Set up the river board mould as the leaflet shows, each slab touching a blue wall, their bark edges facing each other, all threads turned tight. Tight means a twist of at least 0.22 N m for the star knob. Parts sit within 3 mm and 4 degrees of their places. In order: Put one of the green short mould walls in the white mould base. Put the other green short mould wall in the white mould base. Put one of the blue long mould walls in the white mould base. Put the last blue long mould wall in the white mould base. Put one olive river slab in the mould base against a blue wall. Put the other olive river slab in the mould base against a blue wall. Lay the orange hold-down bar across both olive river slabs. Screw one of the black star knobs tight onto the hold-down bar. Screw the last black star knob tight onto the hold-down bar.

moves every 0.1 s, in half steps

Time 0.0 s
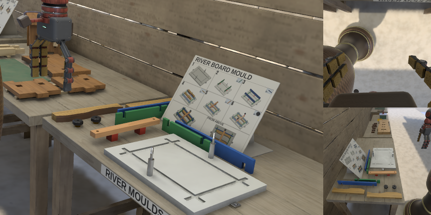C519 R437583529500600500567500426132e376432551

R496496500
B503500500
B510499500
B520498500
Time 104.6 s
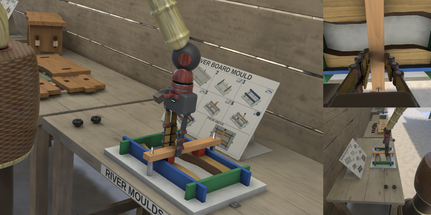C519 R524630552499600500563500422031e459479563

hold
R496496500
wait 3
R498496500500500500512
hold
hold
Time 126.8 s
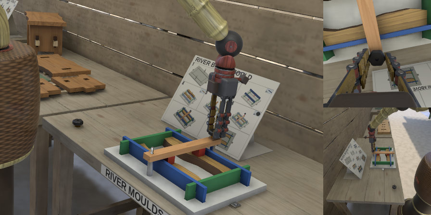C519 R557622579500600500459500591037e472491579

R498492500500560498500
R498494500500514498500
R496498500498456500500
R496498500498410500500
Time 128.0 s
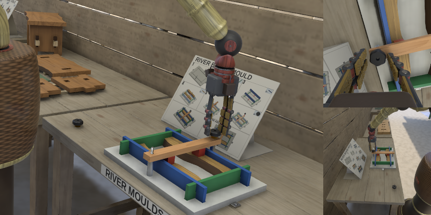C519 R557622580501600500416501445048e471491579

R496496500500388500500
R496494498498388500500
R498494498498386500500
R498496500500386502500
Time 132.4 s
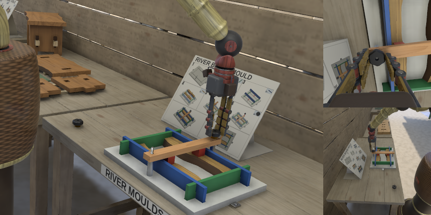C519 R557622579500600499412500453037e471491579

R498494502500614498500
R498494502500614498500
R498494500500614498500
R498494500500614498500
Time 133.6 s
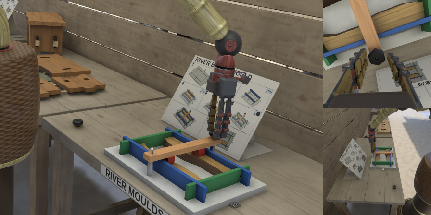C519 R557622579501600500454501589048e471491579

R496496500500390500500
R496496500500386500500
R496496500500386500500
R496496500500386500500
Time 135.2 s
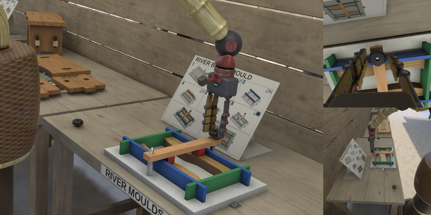C519 R557622579500600500555500416048e471491579

R498494500500386500500
R498494500500386500500
R498496500500386500500
R496496500500386500500
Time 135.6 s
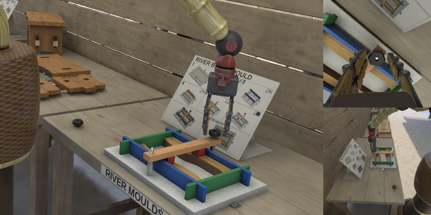C519 R557622579500600500600500495048e471491579

R496496500500388500500
R496496500500388500500
R496496500500386500500
R496496500500386500485
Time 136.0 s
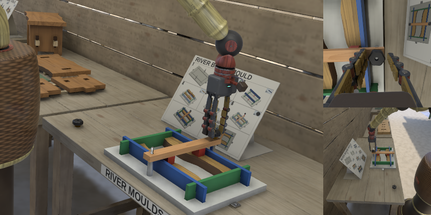C519 R557622579500600500571500571048e472491579

R496496500500392500500
R498496500500406500500
R498496500500442498500
hold
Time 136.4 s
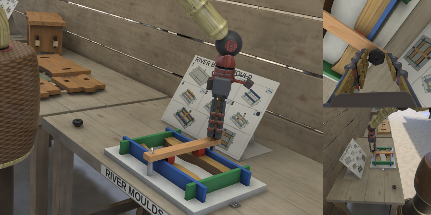C519 R557622579500600499524500597042e471491579

R496496500500496500500
Re500520500
hold
hold
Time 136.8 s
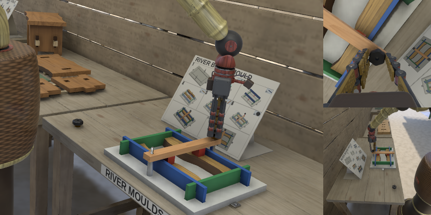C519 R557622579500600499522501597037e471492579

R496494502500548500500
R496494502500594498500
R496494502500614498500
R496494502502616498500
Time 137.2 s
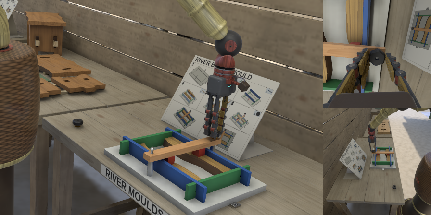C519 R557622579501600499576500565037e471491580

R496494502502616500500
R496494502502616500500
R498494502502616498500
R498494502500616498500
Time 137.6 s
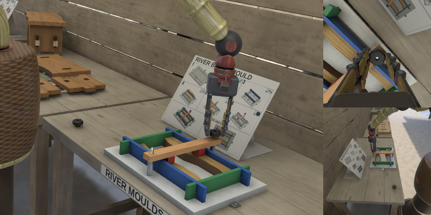C519 R557622579500600499600500498037e471491579

R498494502500616498500
R498494502502616498500
R498494502502616498500
R498494502500616498500
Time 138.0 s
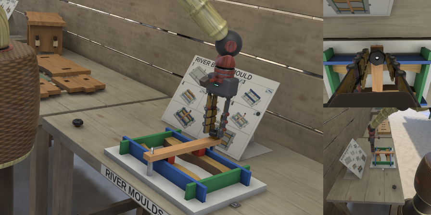C519 R557622579500600499565500424037e471491579

R498494502500616498500
R498494502500616498500
R500494502500616498500
R500494502500616498500
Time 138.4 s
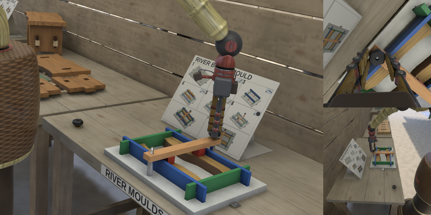C519 R557622579500600500477500403037e471492579

R500494502500616498500
R500494500500616498500
R498494500500616498500
R498494500500616498500
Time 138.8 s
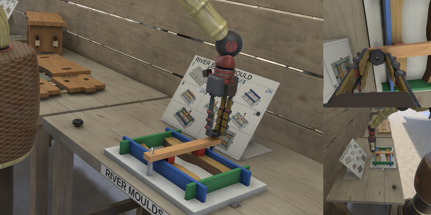C519 R557622579500600500412500452037e471492579

R498494500500616498500
R498494500500616498500
R498494500500614498500
R498494500500614498500
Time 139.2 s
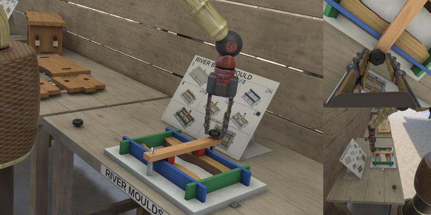C519 R557622579500600500406500533037e471492579

R498494500498614498500
R498492500498614498511
R496492500500608498500
R496492500500596498500
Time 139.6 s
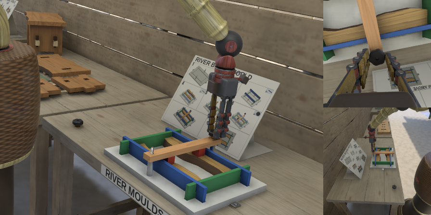C519 R557622579500600500459500591038e471491579

R496492500500560498500
R496496500500514500500
R496498500500456500500
R498498500498412500500
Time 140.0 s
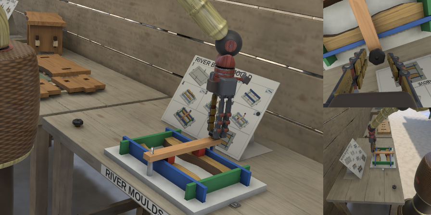C519 R557622579501600500455500589048e471491579

R496496500498392500500
R496496500500388500500
R496496500500386500500
R496496498500386500500
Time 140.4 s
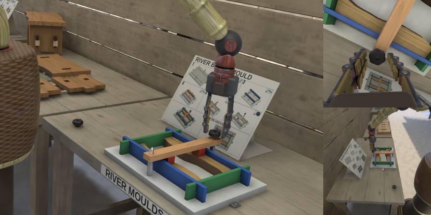C519 R557622579501600499404501527048e471491579

R496496500500386500500
R496496500500388502500
R496496500500388502500
R498496500500388500500
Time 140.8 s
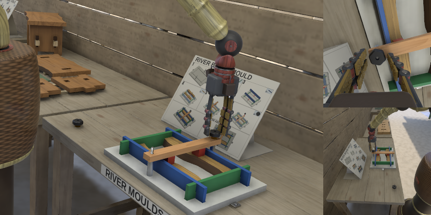C519 R557622579500600500415500447048e471491579

R498496500500386500500
R496494500500386500500
R496494500500388500500
R496496498500388500500
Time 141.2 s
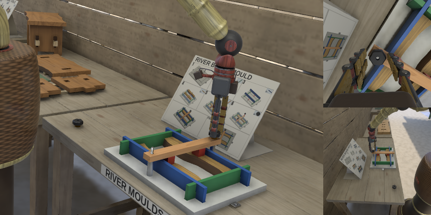C519 R557622580500600500472500404048e471491579

R498496498500388500500
R498496500500386500500
R498496500500386500500
R496496500500388500500
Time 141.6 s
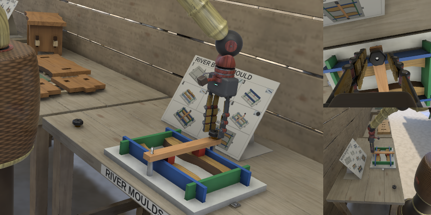C519 R557622579500600500552500415048e471491579

R496496500500388500500
R496496500500390500485
R496496500500406500500
R498496500500426498500
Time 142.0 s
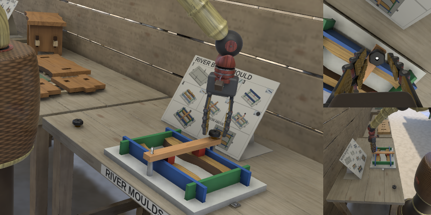C519 R557622579500600500598500481048e471491579

R498496500500458498500
hold
R496494500
R496494500500500500500
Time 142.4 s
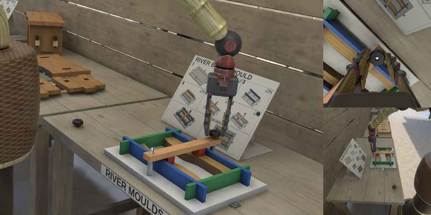C519 R557622579501600500600499494037e471491579

R498494500
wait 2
R498494500500546500500
R498494500500592500500
R498494500500612500500
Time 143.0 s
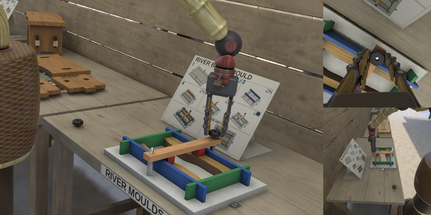C519 R557622579500600500593500462037e471491579

R498494500500614498500
R498494500500614498500
R498494500500612498500
R496494500500612498500
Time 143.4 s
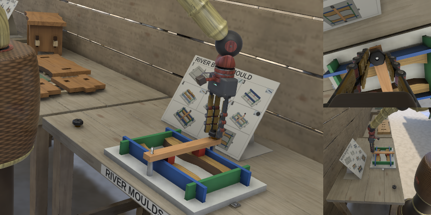C519 R557622579500600500535500406037e471491579

R496494500500608498500
R496494500500582498500
R496494500500554500500
R496494502500542500500
